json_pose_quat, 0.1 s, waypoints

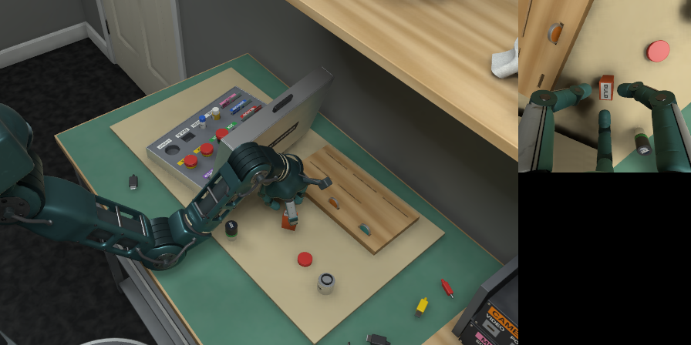R 512 -275 940, 15 -8 -99, -96 22 -17, 42, tips 0 -29 152, 25 15 152, -25 15 153. Base. Camera -150 -642 1900, 55 37 -75, 58 -82 1
{"arm": {"position": [0.512, -0.275, 0.940], "rotation": [0.034, -0.619, 0.780, -0.079], "gripper": 0.042, "thumb": [0.000, -0.029, 0.152], "index": [0.025, 0.015, 0.152], "middle": [-0.025, 0.015, 0.153]}, "base": [0.000, 0.000, 0.000]}

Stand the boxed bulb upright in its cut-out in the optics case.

{"arm": {"position": [0.513, -0.275, 0.935], "rotation": [0.032, -0.621, 0.779, -0.080], "thumb": [0.000, -0.030, 0.152]}, "base": [0.000, 0.000, 0.001]}
